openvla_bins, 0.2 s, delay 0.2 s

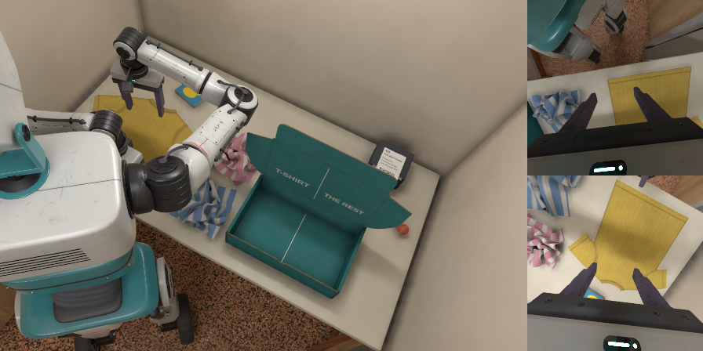R -352 -201 1230, -10 46 88, -97 -23 1, 85. L -387 8 1170, -11 47 88, -88 -46 14, 87. Base. Camera 1179, 11 -47 -88

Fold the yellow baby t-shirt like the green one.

144 140 136 125 142 152 130 129 130 132 128 127 126 138 128 128 128
